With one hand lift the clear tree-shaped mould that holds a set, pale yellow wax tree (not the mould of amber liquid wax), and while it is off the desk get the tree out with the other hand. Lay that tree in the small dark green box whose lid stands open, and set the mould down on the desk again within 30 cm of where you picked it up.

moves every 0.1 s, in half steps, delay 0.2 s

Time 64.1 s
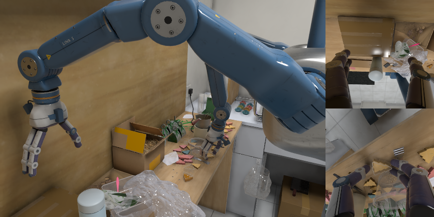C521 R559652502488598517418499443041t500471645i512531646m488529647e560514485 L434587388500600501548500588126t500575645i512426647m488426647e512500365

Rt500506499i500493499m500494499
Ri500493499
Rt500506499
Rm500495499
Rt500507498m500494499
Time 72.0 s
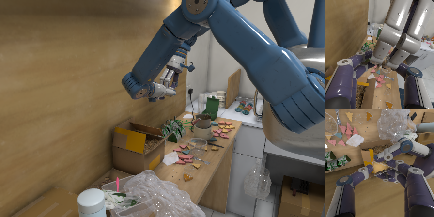C521 R508573490469592475457463418029t500477645i512524646m488524646e590475468 L506576488543538582590483461023t500522645i512479646m488485644e535494412

Rt500496500i500504500m500504500
Rt500489500i500511499m500511499
Rt500484500i500515499m500516499
Rt500488500i500511500m500516499 Lt500492497i500508498
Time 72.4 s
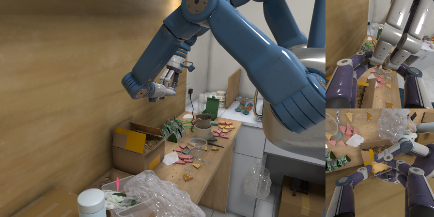C521 R508573490469592475457463418036t500474645i512527647m488528647e590475468 L506576488543538582590483461023t500522645i512478646m488485644e535494412

Rm500507500 Lt500494498
Rm500500501 Lt500498499i500507499m500498501
Rm500497500 Lt500499500i500506499m500497501
hold
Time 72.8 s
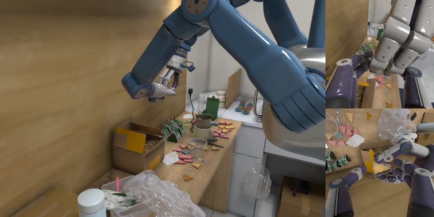C521 R508573490469592475457463418063t500461645i512539647m488542646e590475468 L506576488543538582590483461022t500520645i512477647m488485644e535494412

hold
Lt500497499
hold
R506490498
R510476503
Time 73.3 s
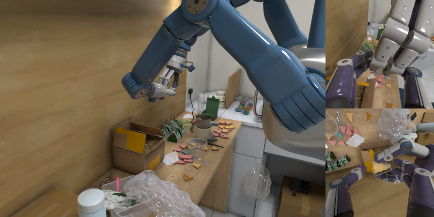C521 R508573490469592475457463418062t500460645i512539647m488539646e590475468 L506576488543538582590483461024t500522645i512478647m488482645e535494412

R515466509494502499500
R520462515488504497500
R521470519475510494500
R519488521463516492500
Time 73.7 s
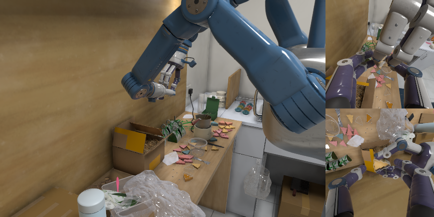C521 R509568492469591473456461419062t500460645i512539647m488539646e593473470 L506576488543537582590483461024t500522645i512478647m488482645e535494412

R515506522453520489500 L506498501496498495500
R512516521450522489500 L504498499494496489500
R512518518450522489500 L504498499491492482500
R512518516451522490500 L506496498486488473500
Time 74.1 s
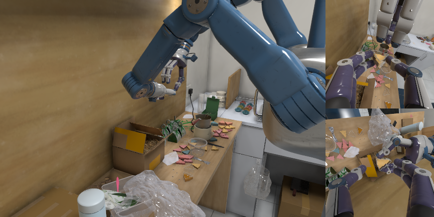C521 R512566496470582450444443440062t500460645i512539647m488539646e597475488 L506576488543538582590480462024t500522645i512478647m488482645e536494412

R511518514451522490500 L508496497484486467500
R511516514453520489500 L507496499484486467500
R509516511453522489500 L506496501484486467500
R509518508450522489500 L504496499483484465500
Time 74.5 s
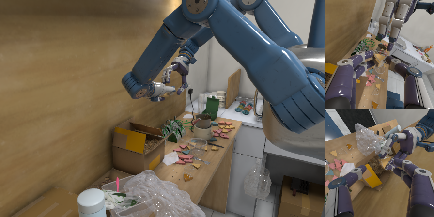C521 R514570499466561429431432474062t500460645i512539647m488539646e597484507 L506576488543538582587458474024t500522645i512478647m488482645e536494412

R507516505451522490500 L506496498484484467500
R507512502451522490500 L507496499484486467500t500496499
R506512498450522489500 L507496499484486467500t500497499
R503512498451522490500 L506496498482486468500
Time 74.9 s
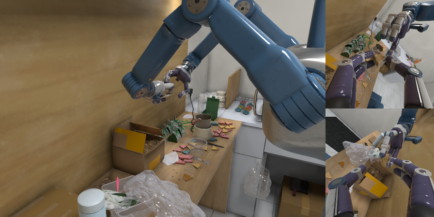C521 R515573501457535417425435511062t500460645i512539647m488539646e596494518 L506575488543537582575435491024t500522645i512478647m488482645e536494412

R502512496451522490500 L506496498482486468500
R503510495450522489500 L506496498484484467500
R504510492450524489500 L507496499483484465500
R503510490450522489500 L506496501484486467500
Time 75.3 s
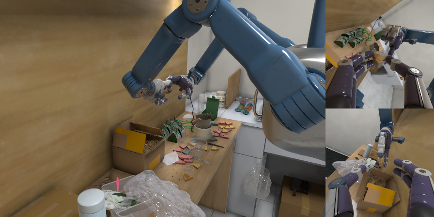C521 R514575500446508416424452545062t500460645i512539647m488539646e594503525 L506575488543538582557418508024t500522645i512478647m488482645e536493412

R501510489450522489500 L504496499484486467500
R500510487450522489500 L504496499483486465500
R501510489454522491500 L506496498483486465500
R503508490460518491500 L506498498482486468500
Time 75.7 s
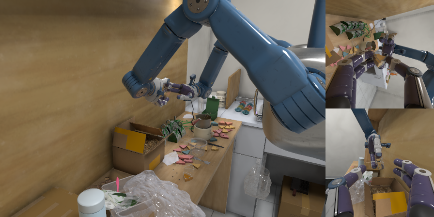C521 R513577498432483428431480570062t500460645i512539647m488539646e589511527 L506575488543537582532409525024t500522645i512478647m488482645e536493412

R504504492467516493500 L507496499486486473500
R502504493472512494500 L506496501490490477500
R503504495481508495500 L504496499493494485500
R502502496485506497500 L504498499
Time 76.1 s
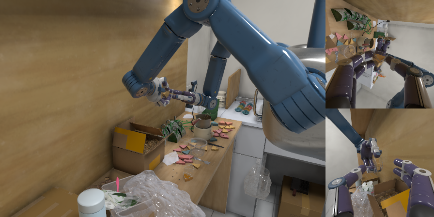C521 R513578497423469445441506580062t500460645i512539647m488539646e583517524 L507575488543537582508408538024t500522645i512478647m488482645e536493412

R503500498492504499500
R505500496497502500500
R504498499
hold
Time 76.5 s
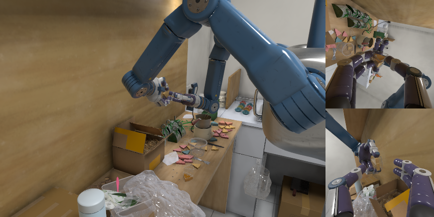C521 R512579496420465451444515581062t500460645i512539647m488539646e579519522 L506575489543537582503408540024t500522645i512478647m488482645e536493412

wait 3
L507496499
hold
hold
R506500501
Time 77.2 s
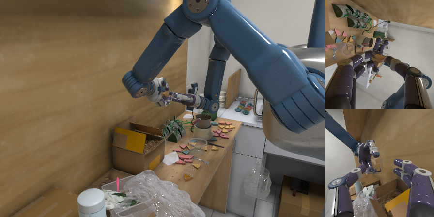C521 R512579496420465451444515581062t500460645i512539647m488539646e579519522 L507574489543537582503408540024t500522645i512478647m488482645e536493412

hold
R502498496
R495490478502502503500
R488484459505504506500
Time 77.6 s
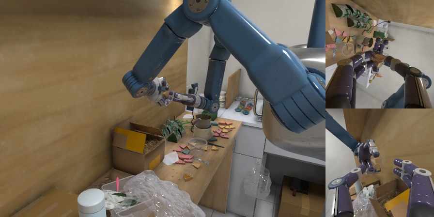C521 R513579496420465451444515581062t500460645i512539647m488539646e579519522 L507574489543537582503408540024t500522645i512478647m488482645e536493412

R483480450505504506500
R483482450505504506500
R489484458
R496488470498500501500 L507498499499500498500
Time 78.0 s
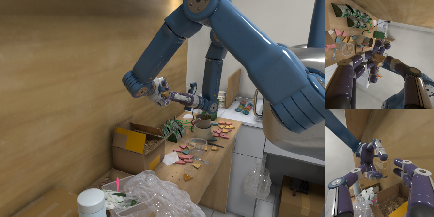C521 R509575488420464452446510583062t500460645i512539647m488539646e573516514 L507574489543537582503408540024t500522645i512478647m488482645e536493412

R500490484495496494500 L507498499495496494500
R503494495493492485500 L504496499492494486500
R506494501488490479500 L506496501490490477500
R507494502486488473500 L506496501486488473500
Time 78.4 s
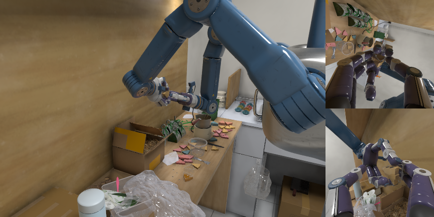C521 R507573483420465452445513582062t500460645i512539647m488539646e568513505 L507575488543538582499409542024t500522645i512478647m488482645e537493412

R504494502486488470500 L504496499485488471500
R504494502485486471500 L504496499485488471500
R504492502485486471500 L506498498486486470500
R504492502486486470500 L504498499486486470500
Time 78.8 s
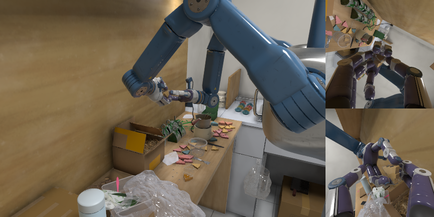C521 R507573483418477447442536573062t500460645i512539647m488539646e575506509 L507574489543538582474418551024t500522645i512478647m488482645e536493412

R502494503486486470500 L506496501485486471500
R502494503485486471500 L506496501485488471500
R502494503485488471500 L504496499485488471500
R500492503486488470500 L504498499485486471500
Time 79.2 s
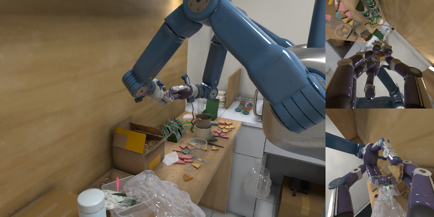C521 R507572484420487441445553564062t500460645i512539647m488539646e580501511 L507574489543538582455430556024t500522645i512478647m488482645e537493412

R500494503486486470500 L504498499485486471500
R502494503486486470500 L504496499485488471500
R502494503486488470500 L504496499486488470500
R500494503486488473500 L504498499488488472500
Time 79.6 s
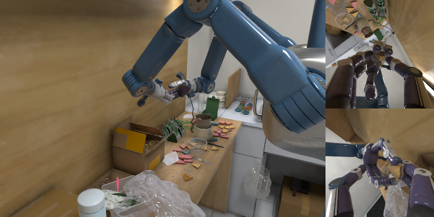C521 R507571484425498434453572551062t500460645i512539647m488539646e585497512 L506574489543538582435449557024t500522645i512478647m488482645e537493412

R500496503485486471500 L504498499485488471500
R500496503485486471500 L504498499485486471500
R500494503485488471500 L506498501485486471500
R500494503486488470500 L506498501485488471500
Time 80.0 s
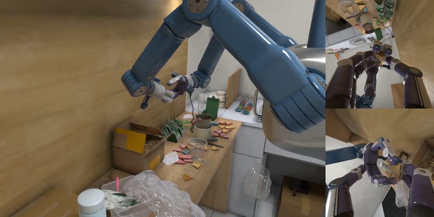C521 R507570485432505427466586538062t500460645i512539647m488539646e587495512 L506574489543538582421472555024t500522645i512478647m488482645e536493412

R500496503486486470500 L504498499486488473500
R498496504485486471500 L503498498486488473500
R497498502485488471500 L503498500485486471500
R498498501486488473500 L503498500485488471500
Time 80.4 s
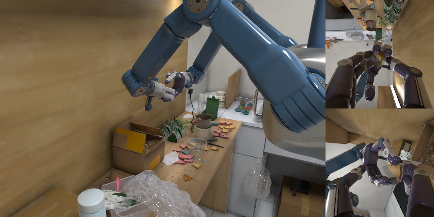C521 R506570485442511419483595525062t500460645i512539647m488539646e587495512 L506574489543538582412496548024t500522645i512478647m488482645e536493412

R501496502487490477500 L504496499488490476500
R501498502491492482500 L506496498491492482500
R500500500494496489500
R502500499 L507498499500500497500
